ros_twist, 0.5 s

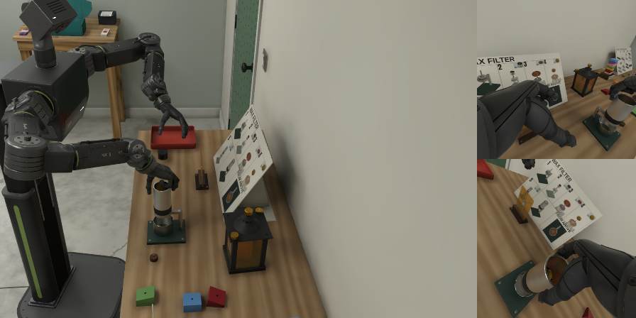R 477 -222 195, -3 -2 -100, 85 53 -4, 65, tips 13 1 104, 20 78 105, 5 78 105, -8 34 55, -18 33 49. L 460 30 252, 0 -71 -70, -100 -1 0, 72, tips 13 3 105, 18 -81 106, 3 -82 106, -11 -82 102, -24 -82 89. Base. Camera 762 -1342 1096, -3 83 -56, 99 9 7

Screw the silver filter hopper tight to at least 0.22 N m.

right_twist: {linear: {x: 0.000, y: -0.001, z: 0.001}, angular: {x: 0.01, y: 0.01, z: 1.96}}
right_gripper: {position: 0.065}
right_thumb: {thumb_x: 0.000, thumb_y: 0.000, thumb_z: 0.000}
right_index: {index_x: 0.000, index_y: 0.000, index_z: 0.000}
right_middle: {middle_x: 0.000, middle_y: 0.000, middle_z: 0.000}
right_ring: {ring_x: 0.000, ring_y: 0.000, ring_z: 0.000}
right_little: {little_x: 0.002, little_y: -0.002, little_z: 0.002}
left_twist: {linear: {x: 0.000, y: 0.000, z: 0.000}, angular: {x: 0.00, y: 0.00, z: 0.00}}
left_gripper: {position: 0.072}
left_thumb: {thumb_x: 0.000, thumb_y: 0.000, thumb_z: 0.000}
left_index: {index_x: 0.000, index_y: 0.000, index_z: 0.000}
left_middle: {middle_x: 0.000, middle_y: 0.000, middle_z: 0.000}
left_ring: {ring_x: 0.000, ring_y: 0.000, ring_z: 0.000}
left_little: {little_x: 0.000, little_y: 0.000, little_z: 0.000}
cmd_vel: {linear: {x: 0.000, y: 0.000}, angular: {z: 0.000}}
